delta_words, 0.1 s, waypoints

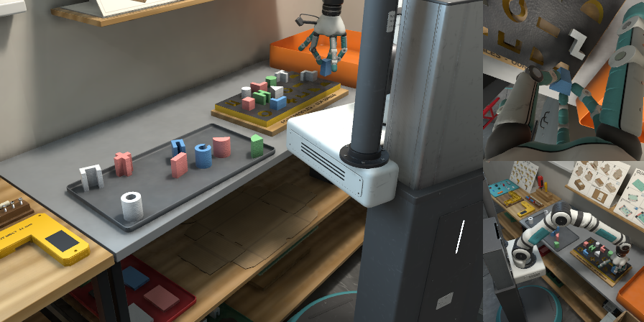R 270 509 1606, -4 100 2, 92 3 38, 28, tips 0 -22 146, 109 -35 133, 12 17 147, -14 19 146, -106 -34 135. Base. Camera 1410, -1 48 88, 100 2 0

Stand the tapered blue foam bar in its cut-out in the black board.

R right 1 down 4 near 1 tipleft 2 close 3t500501500i500500500m499499500r501499500l500500500 B500500500
